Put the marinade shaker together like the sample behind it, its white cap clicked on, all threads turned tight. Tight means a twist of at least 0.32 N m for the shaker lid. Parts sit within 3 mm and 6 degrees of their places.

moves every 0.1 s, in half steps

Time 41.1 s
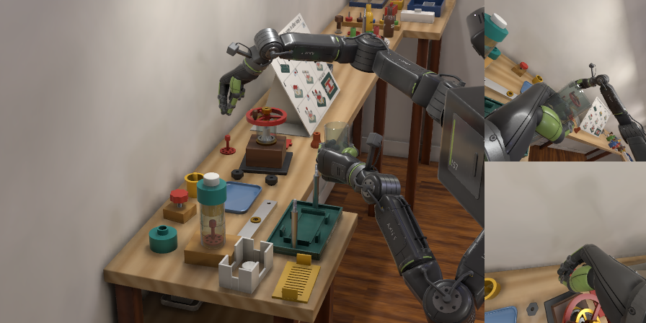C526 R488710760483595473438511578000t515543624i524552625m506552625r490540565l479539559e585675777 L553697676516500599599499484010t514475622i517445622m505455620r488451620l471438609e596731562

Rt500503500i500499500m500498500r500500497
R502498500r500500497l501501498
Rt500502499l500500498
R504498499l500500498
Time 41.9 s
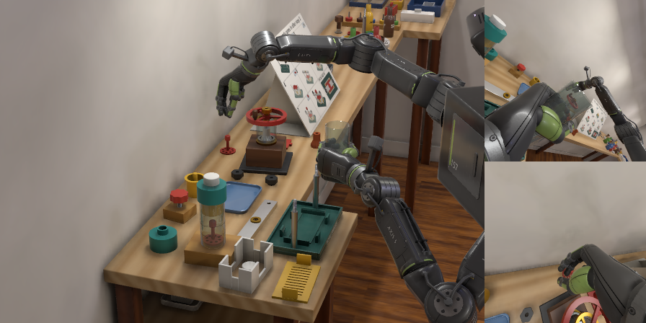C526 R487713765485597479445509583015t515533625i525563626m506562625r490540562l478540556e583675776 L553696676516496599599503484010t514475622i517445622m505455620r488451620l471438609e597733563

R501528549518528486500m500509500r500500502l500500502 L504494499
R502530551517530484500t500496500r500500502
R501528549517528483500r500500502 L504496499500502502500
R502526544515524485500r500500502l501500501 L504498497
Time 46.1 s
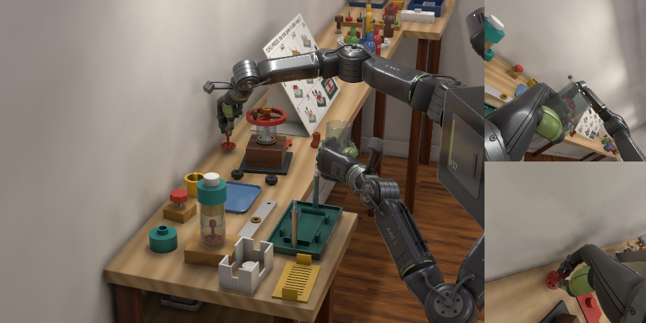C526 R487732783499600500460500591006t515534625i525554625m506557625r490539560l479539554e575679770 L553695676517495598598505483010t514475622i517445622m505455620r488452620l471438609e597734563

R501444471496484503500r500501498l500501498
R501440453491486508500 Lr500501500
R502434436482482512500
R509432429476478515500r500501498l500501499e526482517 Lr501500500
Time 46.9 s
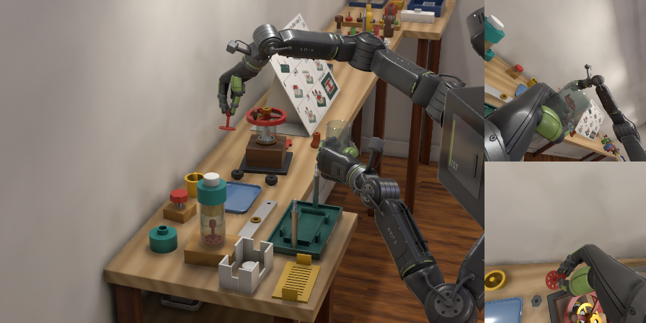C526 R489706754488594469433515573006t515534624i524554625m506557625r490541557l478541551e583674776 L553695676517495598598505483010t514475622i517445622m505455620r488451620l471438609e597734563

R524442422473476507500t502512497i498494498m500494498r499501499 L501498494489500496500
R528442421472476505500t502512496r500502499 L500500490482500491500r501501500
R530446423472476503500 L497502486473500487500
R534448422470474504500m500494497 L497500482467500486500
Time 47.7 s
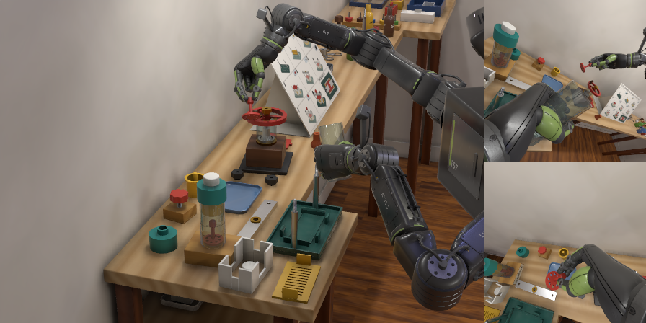C526 R504684719503572431413536533006t515534624i524554626m506557625r490543556l478542551e587673778 L551698671520532593597479487010t514475622i517445622m505455620r488452619l471438609e588711556

R553462425473476495500 L497500484466500484500
R555468426472476493500 L495500485464500484500
R559472426472476491500 L495500485464500484500e476434513
R563478427473476489500 L495502487467500486500e479438516
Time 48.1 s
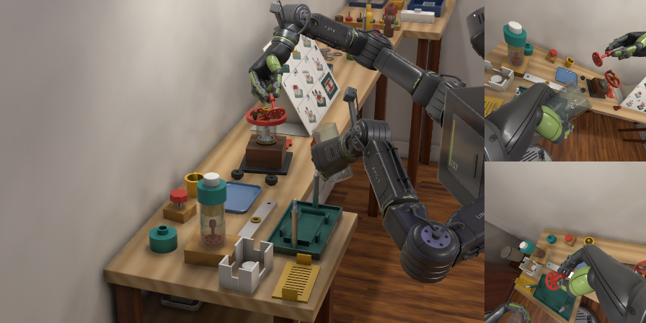C526 R516677703520556420411545509006t515534624i524554626m506557625r490543556l478542551e587673778 L550700667525552582593464494010t514475622i517445622m505455620r487452620l471438609e583697558

R566482428475476488500 L495500487469500486500
R568492430477476488500 L498500488471500487500
R565500435480480490500 L500500492480500492500
R555506445486486490500 L501500494489500496500
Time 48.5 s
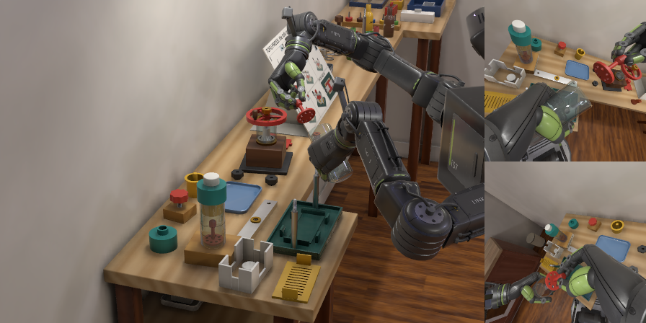C526 R531676688537541416415552488006t515534624i524554626m506557625r490543556l478542551e587675778 L549701665530563572590456501010t514475622i517445622m505455620r487452620l471438609e579688562

R535508461
R520508476t501510498m500495498 L502496498498500500500
R512506486t501508498i498495498m500496498
R507502495
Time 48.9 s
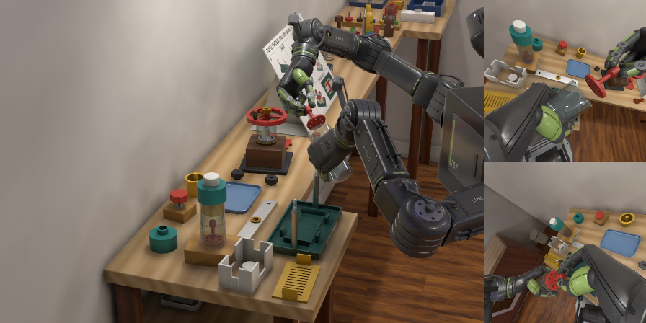C526 R535678684539539416416553486007t515534625i524554626m506557625r490543556l478542551e587676778 L549701665530564571590456502010t514475622i517445622m505455620r487452620l471438609e579687563

hold
R504498497
L504498497
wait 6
R504498499
hold
hold
R502498498
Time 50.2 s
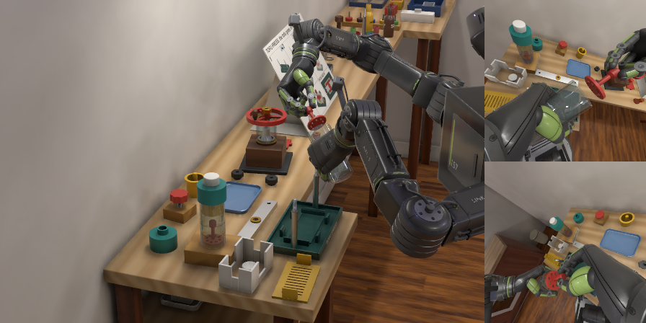C526 R535678684539539416416553486007t515534625i523554626m506557625r490543556l478542551e587676779 L549701665530564571590456502010t514475622i517445622m505455620r487452620l471438609e579687563

R501500496
R504504489496500499500
R504508481494502499500
R507508482496502499500
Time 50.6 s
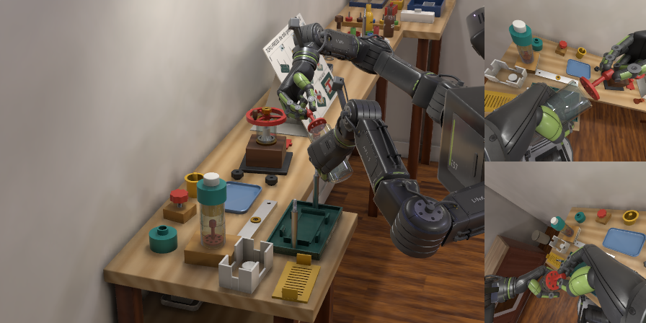C526 R535679681538536415416553485007t515534625i523554626m506557625r490543556l478542551e587676779 L549701665530564571590456502010t514475622i517445622m505455620r487452620l471438609e579687563

R507508484
R506506491504500501500
R503502495511500506500e497486496
R505496493518500509500
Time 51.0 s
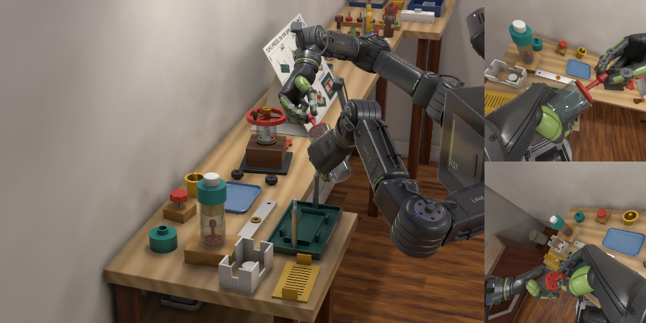C526 R535681680537542417415552488007t515534625i523554626m506557625r490543556l478542551e587675778 L549701665530564571590456502010t514475622i517445622m505455620r487452620l471438609e579687563

R508492486522500510500
R509492484520500510500
R510494486516500507500
R511502482509500504500
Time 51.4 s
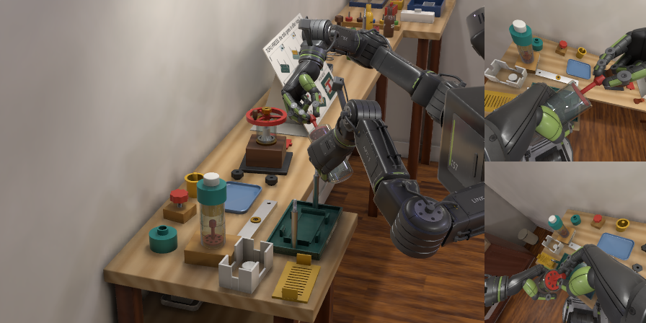C526 R537680678535553423413548494007t515534625i523554626m506557625r490543556l478542551e584671775 L549701665530564571590456502010t514475622i517445622m505455620r487452620l471438609e579687563

R512508477
R514512475
R514514477t500509497r500500501
R509508484
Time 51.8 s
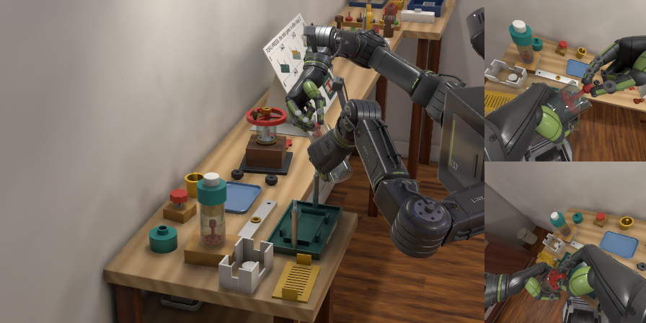C526 R539683673534555424412547494007t515534625i523554626m506557625r490543556l478542551e582670774 L549701665530564571590456502010t514475622i517445622m505455620r487452620l471438609e579687563

hold
hold
hold
Rt500504499i500498499m500498499
R500494502t501500500i500500501m500499500
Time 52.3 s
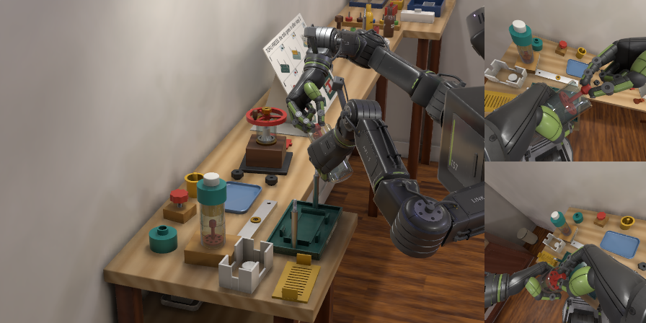C526 R539683673535555424412547494007t514533624i524554625m506557625r490543557l478542551e582670774 L549701665530564571590456502010t514475622i517445622m505455620r487452620l471438609e579687563

R496486513t500498500i500502500m500502500
R490480524t500496500i500504500m500504500
R484478532t500491499i501513499m500510499r500499502l500499501
R472484536502500502500t500492500i500513500m500509500l501497503
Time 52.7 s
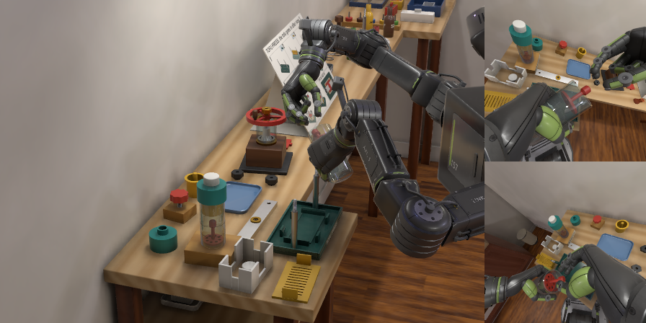C526 R536680678534555424412547494021t514527624i524562626m506564625r490543558l478541552e583671775 L549701665530564571590456502010t514475622i517445622m505455620r487452620l471438609e579687563

R456502537512502508500t501497500i500508500m500506500r500497504l500498505
R444520537521504514500r500499503l500499503 L502498500502500502500
R434532537528506517500r500497504l500500502e488488488 L502496502509500502500
R429536536532508516500t500501500r500498503l501500502 L505496503516500507500
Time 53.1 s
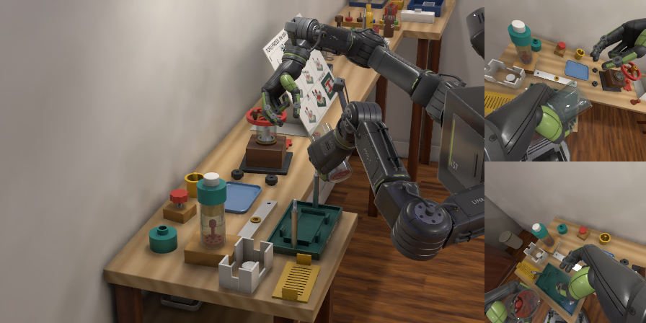C526 R524685686528567431408540502027t515525624i524567626m506568625r490540561l478539555e582670774 L549701666529562573590457501010t514475622i517445622m505455620r487451620l471438609e579688562

R429538534532510516500r500499503 L509496504523500512500
R429542534532508518500m500499500 L510494508529500515500
R429542534532508518500l500500502 L510492510534500516500
R427542536534508516500r500501501 L509494513534500516500
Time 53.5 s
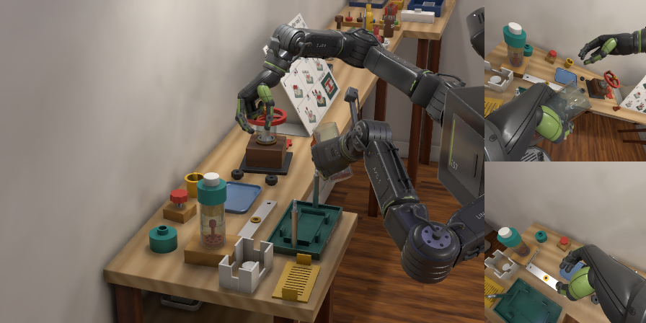C526 R506696696513586450405525517026t515526624i524567626m506567625r490539564l479539558e577669770 L550699668523547585595469492010t514475622i517445622m505455620r487452620l471438609e583697558

R427542534533508514500r500501501l500500502 L509494513536500516500
R427544534533508514500r500501501 L509494513536500516500
R429544534533510514500r500500501 L510494512534500516500
R429542534533508512500e469494463 L510494512534500516500
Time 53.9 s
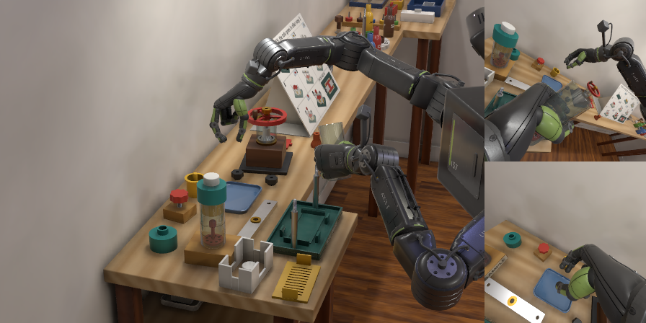C526 R491705704504595470404512526026t515526624i524567626m506567625r490540566l478539559e571669763 L551698672519529594597481486010t514475622i517445622m505455620r487452620l471438609e588711556

R429544532535508512500 L509494513536500516500
R429544532535508512500 L509494513536500516500
R433546531532508510500 L507496515534500516500
R440542528528508507500 L507496513531500514500
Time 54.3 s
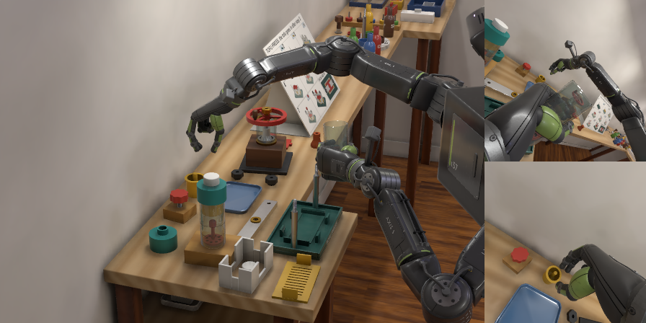C526 R473717714496600497406497533026t515526624i524567626m506567625r490540566l478539560e563669754 L552696675517503599599499483010t514475622i517445622m505455620r487452620l471438609e594726560

R457534520517504505500 L506496509525500512500
R476520511 L507496505516500507500
R491508506
R498504500 L504496501502500502500
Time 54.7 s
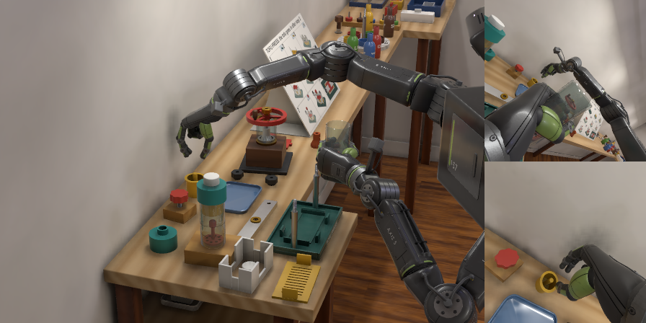C526 R468721716494600502406494533026t515526624i524567626m506567625r490540566l478539560e560671750 L553695676517494598599505484010t514475622i517445622m505455620r487452620l471438609e597734563

R500502500
R500500498
hold
hold
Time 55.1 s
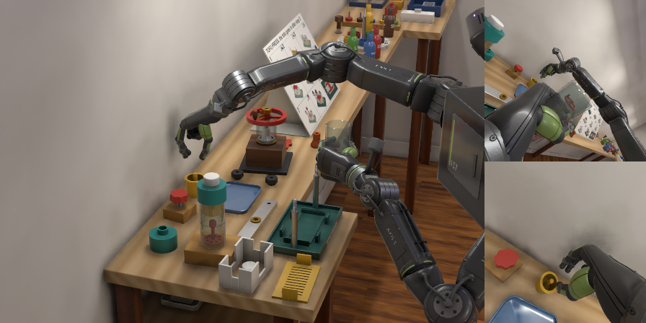C526 R468722716494600502406494533026t515526624i524567626m506567625r490540566l478539560e560671749 L553695676517494598599505484010t514475622i517445622m505455620r487452620l471438609e597734563

hold
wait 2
R504516497
R504538497
R504548497
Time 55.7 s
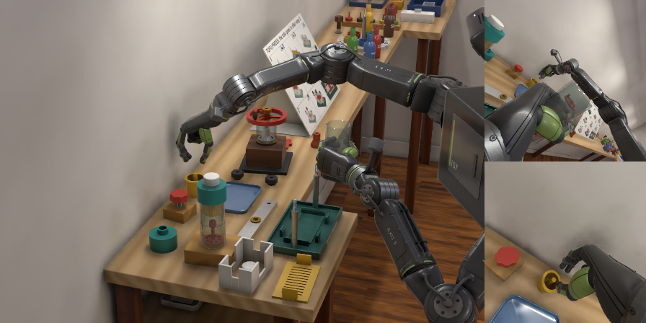C526 R468726716494600502406494533026t515526624i524567626m506567625r490540566l478539560e559673750 L553695676517494598599505484010t514475622i517445622m505455620r487452620l471438609e597734563

R504542499
R504532499
R504524497 L504498497
R502512498
